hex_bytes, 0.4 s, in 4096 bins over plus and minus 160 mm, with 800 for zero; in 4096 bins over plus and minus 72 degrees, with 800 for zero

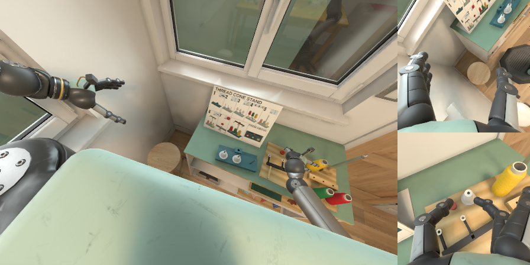R 560 721 282, 60 61 51, 65 0 -76, 39, tips 0 -29 145, 23 102 129, 0 27 147, -23 101 131. L -301 373 354, 52 75 41, 20 36 -91, 126, tips 0 76 145, 23 -74 147, 0 -74 147, -23 -74 147. Base. Camera 837, 0 86 51, 100 0 0

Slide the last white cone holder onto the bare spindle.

81989B9C675183488FB198008008008008008008008008008008008007FC7FE800800800800000800800800800800800800800800800800800800800800
